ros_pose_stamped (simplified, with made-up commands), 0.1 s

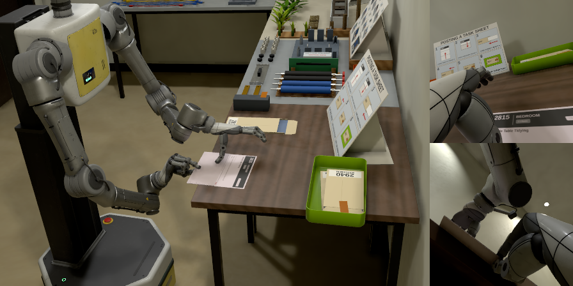R 480 -26 6, 100 -7 0, 0 0 100, 0, tips 17 40 134, 19 52 134, 7 47 76, -11 43 68. L 628 47 30, 44 -20 -88, -85 -40 -34, 104, tips 6 39 114, 25 -142 112, 7 -142 113, -11 -143 108. Base. Camera 1071 -1498 1000, -29 82 -49, 95 29 -7
right_pose: {position: {x: 0.4804, y: -0.0263, z: 0.0058}, orientation: {x: 0.517, y: 0.483, z: 0.482, w: 0.516}}
right_gripper: {position: 0.0000}
right_thumb: {thumb_x: 0.0169, thumb_y: 0.0402, thumb_z: 0.1336}
right_index: {index_x: 0.0186, index_y: 0.0521, index_z: 0.1335}
right_middle: {middle_x: 0.0072, middle_y: 0.0468, middle_z: 0.0764}
right_ring: {ring_x: -0.0108, ring_y: 0.0435, ring_z: 0.0681}
left_pose: {position: {x: 0.6279, y: 0.0471, z: 0.0304}, orientation: {x: -0.800, y: 0.546, z: -0.244, w: 0.043}}
left_gripper: {position: 0.1037}
left_thumb: {thumb_x: 0.0057, thumb_y: 0.0395, thumb_z: 0.1144}
left_index: {index_x: 0.0246, index_y: -0.1424, index_z: 0.1116}
left_middle: {middle_x: 0.0066, middle_y: -0.1424, middle_z: 0.1126}
left_ring: {ring_x: -0.0114, ring_y: -0.1433, ring_z: 0.1078}
base: {forward: 0.0000, left: 0.0000, turn_left: 0.000}

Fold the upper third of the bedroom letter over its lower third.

right_pose: {position: {x: 0.4802, y: -0.0265, z: 0.0059}, orientation: {x: 0.518, y: 0.484, z: 0.482, w: 0.515}}
right_gripper: {position: 0.0001}
right_thumb: {thumb_x: 0.0207, thumb_y: 0.0718, thumb_z: 0.1182}
right_index: {index_x: 0.0244, index_y: 0.0253, index_z: 0.1174}
right_middle: {middle_x: 0.0071, middle_y: 0.0468, middle_z: 0.0741}
right_ring: {ring_x: -0.0108, ring_y: 0.0435, ring_z: 0.0659}
left_pose: {position: {x: 0.6325, y: 0.0490, z: 0.0457}, orientation: {x: -0.798, y: 0.547, z: -0.249, w: 0.049}}
left_thumb: {thumb_x: 0.0057, thumb_y: 0.0405, thumb_z: 0.1134}
left_middle: {middle_x: 0.0058, middle_y: -0.1419, middle_z: 0.1123}
left_ring: {ring_x: -0.0114, ring_y: -0.1424, ring_z: 0.1087}
